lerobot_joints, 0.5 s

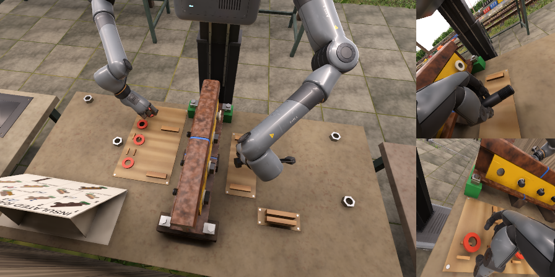R joints -23 59 -18 123 70 -60 -45, 298 -278 44, -20 -9 -98, 35 92 -15, 38, tips 17 9 114, 27 83 115, 6 44 75, -13 40 67. L joints 48 41 -62 77 97 -94 -114, 487 183 82, -1 5 -100, 90 44 1, 17, tips 17 -29 123, 25 -63 125, 6 -62 124, -13 -42 56. Torso joints 773. Base. Camera 840 87 795, -51 -8 -86, -15 99 0
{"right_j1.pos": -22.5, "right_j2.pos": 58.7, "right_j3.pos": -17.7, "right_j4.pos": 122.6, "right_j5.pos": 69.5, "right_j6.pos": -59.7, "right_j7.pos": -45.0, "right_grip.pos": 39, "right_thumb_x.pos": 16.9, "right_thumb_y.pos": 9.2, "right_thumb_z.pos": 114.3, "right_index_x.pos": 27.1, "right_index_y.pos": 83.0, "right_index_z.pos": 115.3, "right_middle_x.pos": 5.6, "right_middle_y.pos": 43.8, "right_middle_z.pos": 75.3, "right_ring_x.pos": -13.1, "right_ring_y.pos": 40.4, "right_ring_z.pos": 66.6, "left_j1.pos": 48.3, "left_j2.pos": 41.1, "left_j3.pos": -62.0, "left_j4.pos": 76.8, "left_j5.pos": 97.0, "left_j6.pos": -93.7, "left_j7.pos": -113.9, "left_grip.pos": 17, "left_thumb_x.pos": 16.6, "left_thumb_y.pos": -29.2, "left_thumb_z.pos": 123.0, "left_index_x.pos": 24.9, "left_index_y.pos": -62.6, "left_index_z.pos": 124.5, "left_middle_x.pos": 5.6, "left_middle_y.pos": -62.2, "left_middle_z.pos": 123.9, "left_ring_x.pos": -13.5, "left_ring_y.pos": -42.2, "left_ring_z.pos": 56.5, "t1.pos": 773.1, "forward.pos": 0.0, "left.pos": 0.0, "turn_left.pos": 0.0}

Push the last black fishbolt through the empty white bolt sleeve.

{"right_j1.pos": -22.6, "right_j2.pos": 58.7, "right_j3.pos": -17.7, "right_j4.pos": 122.5, "right_j5.pos": 69.5, "right_j6.pos": -59.6, "right_j7.pos": -45.2, "right_grip.pos": 39, "right_thumb_x.pos": 17.0, "right_thumb_y.pos": 9.0, "right_thumb_z.pos": 114.3, "right_index_x.pos": 27.2, "right_index_y.pos": 83.1, "right_index_z.pos": 115.2, "right_middle_x.pos": 5.6, "right_middle_y.pos": 43.8, "right_middle_z.pos": 75.4, "right_ring_x.pos": -13.2, "right_ring_y.pos": 40.4, "right_ring_z.pos": 66.7, "left_j1.pos": 35.0, "left_j2.pos": 58.5, "left_j3.pos": -53.2, "left_j4.pos": 100.3, "left_j5.pos": 101.4, "left_j6.pos": -72.4, "left_j7.pos": -78.4, "left_grip.pos": 2, "left_thumb_x.pos": 20.9, "left_thumb_y.pos": -58.9, "left_thumb_z.pos": 111.2, "left_index_x.pos": 23.9, "left_index_y.pos": -47.0, "left_index_z.pos": 119.0, "left_middle_x.pos": 5.6, "left_middle_y.pos": -48.9, "left_middle_z.pos": 117.7, "left_ring_x.pos": -13.3, "left_ring_y.pos": -41.7, "left_ring_z.pos": 56.8, "t1.pos": 774.0, "forward.pos": 0.0, "left.pos": 0.0, "turn_left.pos": 0.0}
